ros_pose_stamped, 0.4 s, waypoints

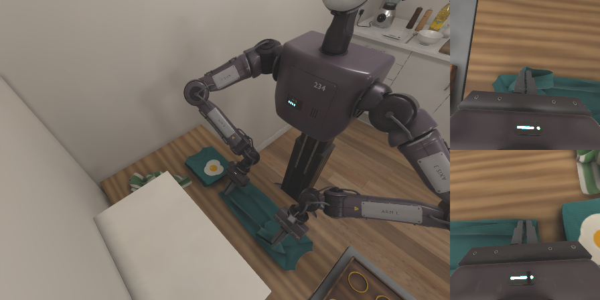R 385 -125 839, 70 -3 -71, -4 -100 0, 6. L 412 185 909, 62 -3 -78, -5 -100 0, 2. Base. Camera 712 280 1725, -42 -51 -75, -75 66 -3
right_pose: {position: {x: 0.3845, y: -0.1255, z: 0.8389}, orientation: {x: 0.924, y: -0.020, z: 0.381, w: 0.008}}
right_gripper: {position: 0.0060}
left_pose: {position: {x: 0.4124, y: 0.1853, z: 0.9092}, orientation: {x: 0.944, y: -0.022, z: 0.330, w: 0.008}}
left_gripper: {position: 0.0020}
base: {forward: 0.0000, left: 0.0000, turn_left: 0.000}

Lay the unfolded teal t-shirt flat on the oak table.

right_pose: {position: {x: 0.3838, y: -0.1252, z: 0.8393}, orientation: {x: 0.924, y: -0.020, z: 0.381, w: 0.008}}
right_gripper: {position: 0.0070}
left_pose: {position: {x: 0.3813, y: 0.1872, z: 0.8936}, orientation: {x: 0.935, y: -0.042, z: 0.352, w: 0.017}}
left_gripper: {position: 0.0000}
base: {forward: -0.0005, left: 0.0000, turn_left: 0.000}
